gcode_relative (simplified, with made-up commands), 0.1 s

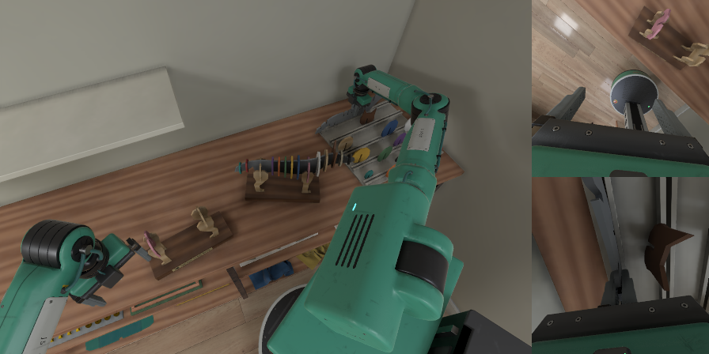R 433 -848 54, 0 0 -100, -91 42 0, 6. L 477 252 381, -1 0 -100, 0 -100 0, 110. Base. Camera 122 159 994, 37 -41 -83, -78 -62 -4

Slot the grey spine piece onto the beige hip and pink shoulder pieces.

T1 G91 G1 X0.0 Y0.0 Z0.0 A0.0 B0.0 C0.0 S0.0
